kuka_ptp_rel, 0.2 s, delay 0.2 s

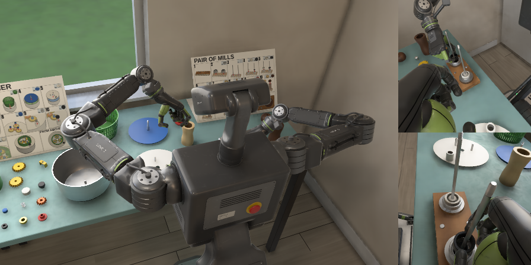R joints 71 84 -91 117 123 -54 -37, 302 -253 50, -37 21 -90, 51 86 -1, 16, tips 17 25 107, 18 67 108, 6 45 63, -10 43 56, -22 42 51. L joints 89 31 -77 91 130 -86 -28, 371 43 219, -42 8 -90, 17 99 1, 26, tips 17 -19 106, 16 -75 108, 6 -44 74, -10 -40 66, -21 -39 59. Torso joints 368. Base. Camera -544 342 1079, 68 -30 -67, -35 -94 6

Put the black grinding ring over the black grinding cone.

R: PTP_REL {A1 -0.50, A2 -0.19, A3 -0.23, A4 -0.20, A5 -0.11, A6 0.52, A7 -0.43}
R: GRIP(0.7)
L: GRIP(25.5)
